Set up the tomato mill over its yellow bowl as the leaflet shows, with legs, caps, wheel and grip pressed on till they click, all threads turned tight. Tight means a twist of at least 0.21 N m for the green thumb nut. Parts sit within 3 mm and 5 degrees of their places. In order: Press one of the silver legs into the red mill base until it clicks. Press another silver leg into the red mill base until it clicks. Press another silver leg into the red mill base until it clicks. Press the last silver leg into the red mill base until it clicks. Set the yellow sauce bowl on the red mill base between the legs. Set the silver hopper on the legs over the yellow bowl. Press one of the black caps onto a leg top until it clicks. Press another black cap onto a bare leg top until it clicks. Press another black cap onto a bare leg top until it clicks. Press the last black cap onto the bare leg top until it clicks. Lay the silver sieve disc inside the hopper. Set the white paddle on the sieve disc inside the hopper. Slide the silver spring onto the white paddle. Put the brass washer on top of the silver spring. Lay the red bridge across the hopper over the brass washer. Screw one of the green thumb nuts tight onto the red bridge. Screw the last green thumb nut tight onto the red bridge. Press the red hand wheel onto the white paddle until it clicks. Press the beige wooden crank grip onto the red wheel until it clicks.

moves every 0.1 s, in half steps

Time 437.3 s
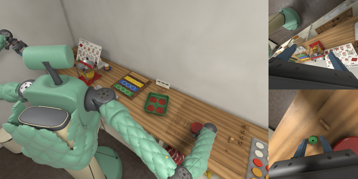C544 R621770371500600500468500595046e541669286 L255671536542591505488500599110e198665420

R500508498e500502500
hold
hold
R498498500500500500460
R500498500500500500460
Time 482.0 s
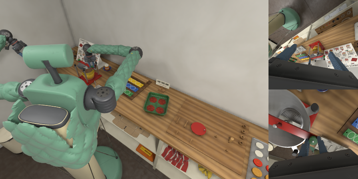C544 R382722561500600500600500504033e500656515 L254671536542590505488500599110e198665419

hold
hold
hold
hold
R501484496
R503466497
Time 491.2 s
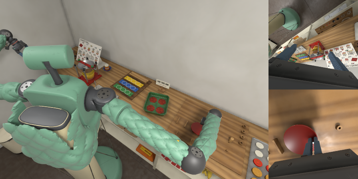C544 R638765397500600500584500446007e560669307 L255671536542591505488500599110e198664420

R498464500
R494438501e489494485
R484420507e487492483
R457428528e489490485
R426444549e493490492 Le499502504
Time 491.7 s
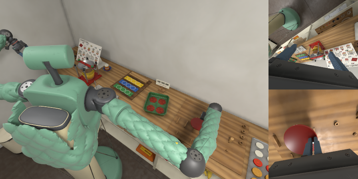C544 R634751400500600500584500446007e558666304 L255671535542591505488500599110e198664420

R410458558e497490495
R405468559e498498498
R407468560502502502500e503498505 L498498498
R407468560e507496508 Le500504500
R405468559e511496515
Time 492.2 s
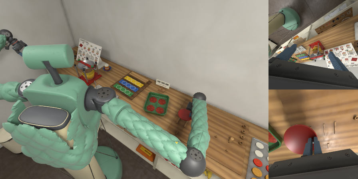C544 R610742416500600500584500445007e558664304 L255671536542590505488500599110e198664420

R405470559e513500515
R405466561e518496522
R407470560e522498529
R407468562e525498534
R408470558e526504538
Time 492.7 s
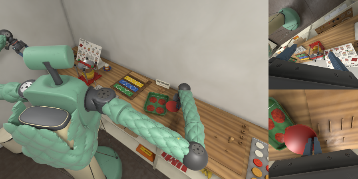C544 R583734434500600500584500445007e562664310 L255671536542591505488500599110e198665420

R405470561502502500500e531500546
R408474558e533502554
R403476559e537500563
R405474561e540500572
R405480559500500502500e542498581
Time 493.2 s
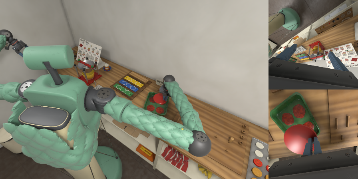C544 R558728451501600500583499444007e571664324 L255671536542591505488500599110e198665420

R405480559e542498589
R405480559e541500593
R405480559e542496601
R406480557e536496610
R406480557
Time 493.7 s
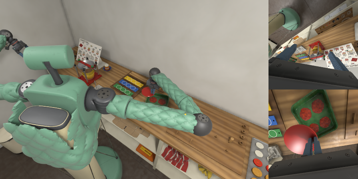C544 R535724465501600500583499444007e582664349 L255671536542591505488500599110e198665420

R405476561
R407482560
R408480558
R406480557502502502500
R406480557
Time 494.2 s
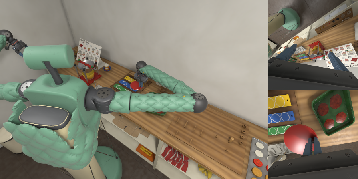C544 R507719484500600500582500443007e588661383 L255671536542591505488500599110e198665419

R406480557e495484648 Le499498506
R406480557e486482648
R405478559e478482649
R406480557e468486647
R405478559e458484646
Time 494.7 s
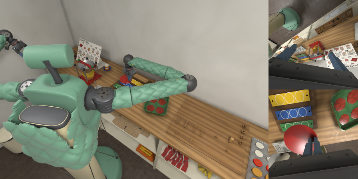C544 R484715498500600500582500443007e584657421 L254671536542590505488500599110e198665419

R408480558e452482639
R408480558e444486635
R408478556502502500500e442486627
R406480557e434484625
R408480556
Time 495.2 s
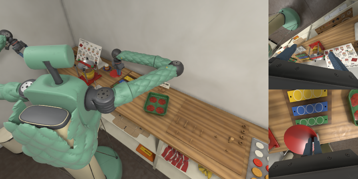C544 R456710516501600500582499443007e570652455 L254671536542590505488500599110e198666419

R406476557
R406480557
R406482557e419492601
R408484558e412490596
R408486558e411490589
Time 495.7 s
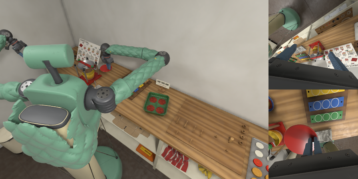C544 R430706532501600500582499443007e549649482 L254671536542591505488500599110e198665419

R406490557e408496585
R406488557502500502500e403496579
R404490557e404500573
R406490557502502502500e397498570
R406490557
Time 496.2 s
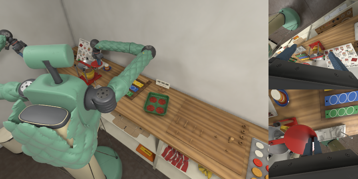C544 R407705547500600499582499442007e525647502 L254671536542590505488500599110e198665419

R408490558
R408490558
R406492557
R406492557
R411492554
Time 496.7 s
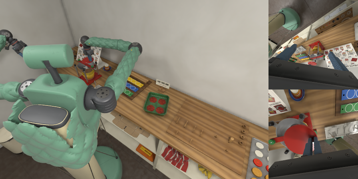C544 R378703564500600499581499442007e499646515 L254671536542590505488500599110e198665419

R424500547
R441508536
R469516522
R492518507
R504512499
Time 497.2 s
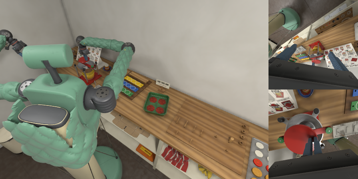C544 R367708571500600500581500442007e484649520 L254671536542590505488500599110e198665419

hold
hold
hold
hold
hold
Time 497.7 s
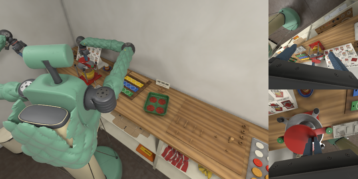C544 R367708571500600500581500442007e484649520 L254671536542590505488500599110e198665419

R505494497
R507494497
hold
hold
hold
hold
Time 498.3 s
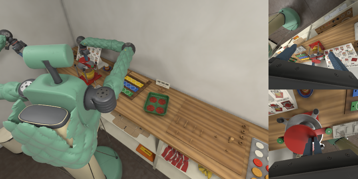C544 R368708571500600500581500442007e485649520 L254671536542590505488500599110e198665419

R501500496
R503504497
R502508498
R502506498
R500504498
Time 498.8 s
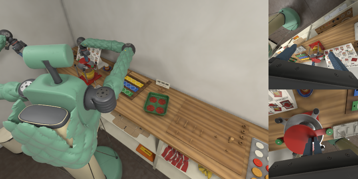C544 R368710572500600500581500442007e484650520 L254671536542590505488500599110e198665419

R500502498
R501502496
R503500497
R503502497
R502504498
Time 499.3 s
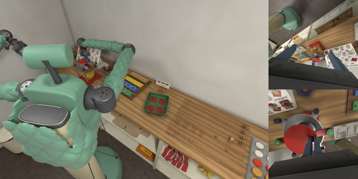C544 R368712571500600500581500442007e484651520 L254671536542590505488500599110e198665419

R500506498
R500506498
R501508496
R503504497
hold
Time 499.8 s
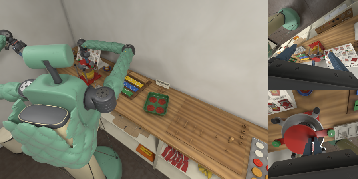C544 R368715572500600500581500442007e484653520 L254671536542590505488500599110e198665419

R503494497
hold
hold
R500496498
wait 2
R503496497500502500517
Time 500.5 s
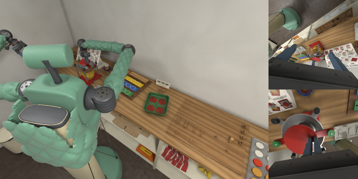C544 R368715572500600500581500442007e484653520 L254671536542590505488500599110e198665419

hold
hold
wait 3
R500486498
R500472498
R493460503
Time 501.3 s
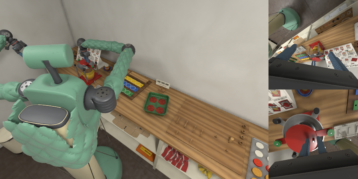C544 R368713572500600500581500441024e484652520 L254671536542590505488500599110e198665419

R483458511500500500476
R469474522
R459494528
R469516522
R485528511
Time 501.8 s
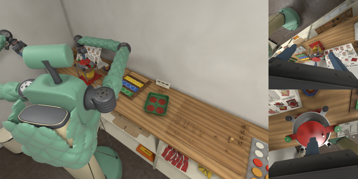C544 R360709577500600499581499441000e474650522 L254671536542590505488500599110e198665419

R498530502
R503526497
R503520495
R501514496
hold
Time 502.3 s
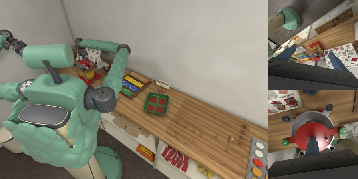C544 R360715578500600500581500441000e474653522 L255671535542591505488500599110e198665419

R500506498
hold
hold
R501510496
R501516496
R501520496
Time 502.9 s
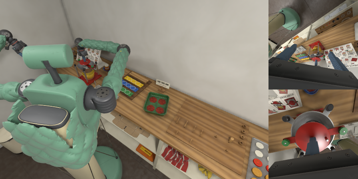C544 R359715578500600500581500441000e474654522 L254671535542590505488500599110e198665419

R500524498
hold
hold
hold
hold
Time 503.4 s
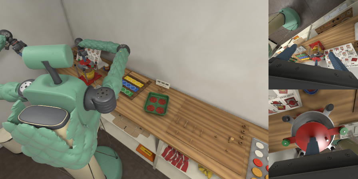C544 R359715578500600500581500441000e473654522 L254671535542590505488500599110e198665419

R503512497
R503502497
R501500496
hold
hold
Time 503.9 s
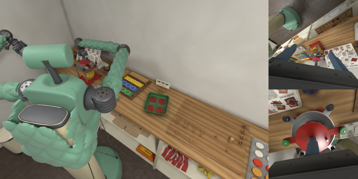C544 R359715578500600499581499441000e473654522 L254671536542590505488500599110e198665419

R503484495
R503466495
R508442493
R517430487502498500540
R549446470502490500540
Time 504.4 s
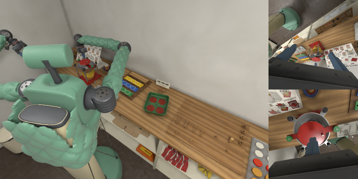C544 R361705577500600500581500442000e476648521 L254671536542590505488500599110e198665419

R581478448500484500540
R601496438498482500523 L505496497
R601500438498482500500
R599504438500482500500
R597506437500482500500
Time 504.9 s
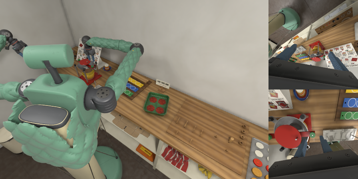C544 R384703563500600501589500455044e502647514 L255671535542591505488500599110e198665419

R597504437498482500500
R597502437498482500500
R599504438498482500500
R599504440498482500500e582508450
R601504440498482500500e584506444
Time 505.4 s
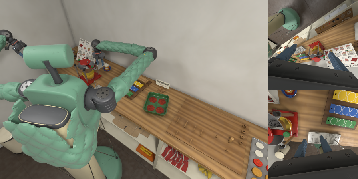C544 R410705547500600500595500470044e528649500 L254671535542590505488500599110e198665419

R599504440500482500500e578508441
R597504439500482500500
R597504437498482500500
R599506438498482500500
R597508439500482500500
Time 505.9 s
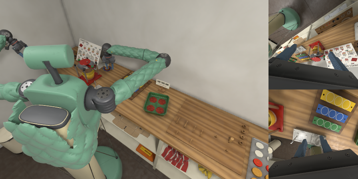C544 R435706531500600500599500487044e552652480 L254671535542590505488500599110e198666419

R599510440500482500500e572512415
R595510441498484500500e566506414
R597512439498482500500
R597512439500482500500
R597512441500482498500
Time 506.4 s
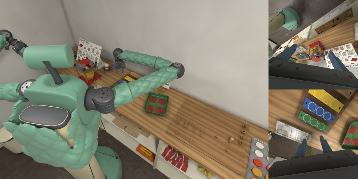C544 R461710516499600500600501503044e571655453 L254671535542590505488500599110e198666419

R599514440500482498500e555512389
R599514440500482500500e545510387
R599512438500482500500e543512378
R595514439498482500500e536512381
R595514441498484500500
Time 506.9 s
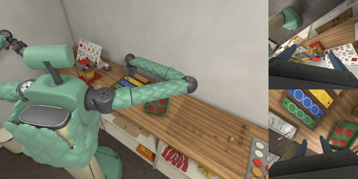C544 R489714498500600500598500522044e584658419 L254671535542590505488500599110e198665419

R594514443500484500500
R597514441500482500500
R597514439500482500500
R597512439500482498500
R595514441500482498500
